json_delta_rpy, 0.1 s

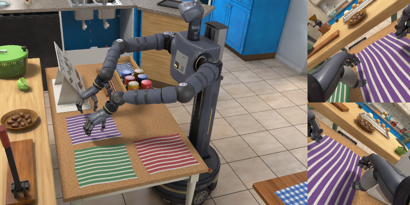R 699 -4 49, 6 9 -99, 99 -14 5, 56, tips 15 11 125, 21 82 126, 4 82 125, -13 83 122, -28 85 109. L 724 179 46, 3 -11 -99, -99 13 -5, 56, tips 15 -12 125, 21 -82 125, 4 -83 126, -13 -83 122, -27 -85 109. Base. Camera 1146 1466 1035, -43 -74 -52, -88 48 5

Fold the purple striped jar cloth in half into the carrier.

{"right": {"position": {"x": -0.2, "y": 0.4, "z": -5.4}}, "left": {"position": {"x": 0.3, "y": -0.1, "z": -5.7}}}
